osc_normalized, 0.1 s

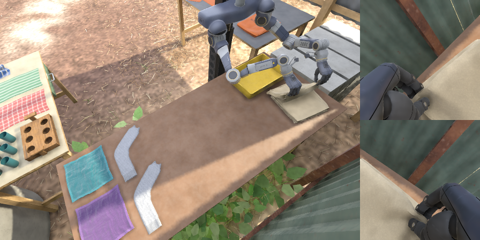R 635 15 946, 17 5 -98, 99 2 17, 0, tips 23 43 122, 22 60 127, 5 55 125, -13 50 122, -27 52 110. L 661 213 946, 15 -9 -98, -95 26 -17, 0, tips 21 -46 121, 21 -63 126, 4 -57 125, -13 -51 122, -28 -54 109. Base. Camera 1015 -960 1959, -50 20 -84, 50 86 -9

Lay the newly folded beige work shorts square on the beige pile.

[0.049, -0.006, -0.031, -0.002, 0.003, 0.001, 1.00, 0.000, 0.000, 0.000, 0.000, 0.000, 0.000, 0.000, 0.000, 0.000, 0.000, 0.000, 0.000, 0.000, 0.000, 0.000, 0.049, -0.006, -0.031, 0.000, 0.004, -0.001, 1.00, 0.000, 0.000, 0.000, 0.000, 0.000, 0.000, 0.000, 0.000, 0.000, 0.000, 0.000, 0.000, 0.000, 0.000, 0.000, 0.000, 0.000, 0.000]
